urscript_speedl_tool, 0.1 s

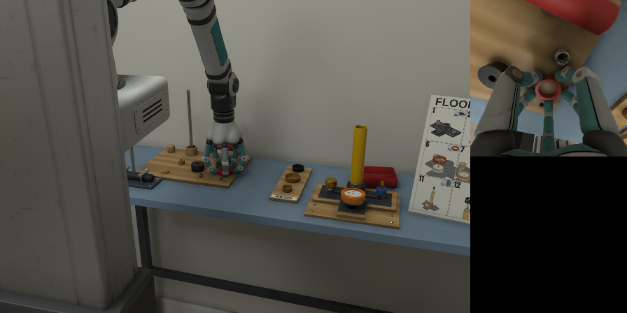R -40 571 1290, 0 100 0, 61 0 -79, 46, tips 0 -31 147, 30 -10 147, 19 25 147, -18 25 147, -30 -10 147. Base. Camera 1356, -1 38 92, 100 2 0

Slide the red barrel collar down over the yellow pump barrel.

speedl(in_tool([-0.001, -0.001, -0.010, 0.00, 0.00, -0.03]), a=5)
rq_move(195)
set_thumb([0.000, 0.017, 0.000])
set_index([-0.016, 0.004, 0.000])
set_middle([-0.010, -0.014, 0.000])
set_ring([0.010, -0.013, 0.000])
set_little([0.012, 0.004, 0.001])
set_base([0.000, 0.000, 0.00])
